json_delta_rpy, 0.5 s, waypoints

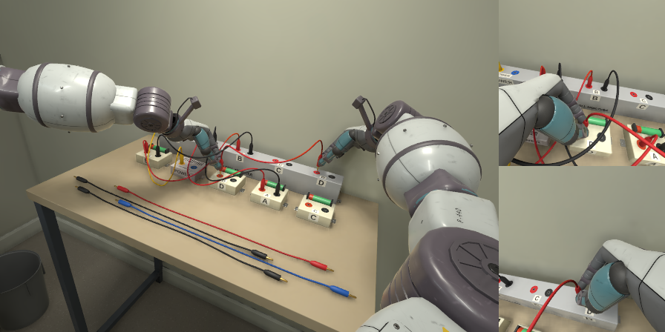R 1047 -258 125, -8 60 -79, 99 0 -10, 0, tips 18 46 153, 24 71 155, 9 56 78. L 923 30 82, 15 -59 -79, -92 -37 9, 0, tips 19 -47 154, 25 -72 156, 9 -56 78. Base. Camera 260 -314 483, 82 30 -48, 40 -91 11

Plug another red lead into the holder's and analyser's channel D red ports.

{"right": {"position": {"x": 1.0, "y": 0.1, "z": -5.3}, "thumb": {"thumb_x": 2.7, "thumb_y": 8.0, "thumb_z": -2.3}, "index": {"index_x": 1.3, "index_y": -8.3, "index_z": -2.4}, "middle": {"middle_x": 0.0, "middle_y": -0.5, "middle_z": 0.5}}, "left": {"position": {"x": 0.0, "y": 1.6, "z": -4.3}, "thumb": {"thumb_x": 3.2, "thumb_y": -12.1, "thumb_z": -3.7}, "index": {"index_x": 1.9, "index_y": 10.9, "index_z": -3.1}, "middle": {"middle_x": 0.0, "middle_y": 0.0, "middle_z": -0.1}}, "base": {"forward": -0.2, "left": 0.0, "turn_left": 0.0}}
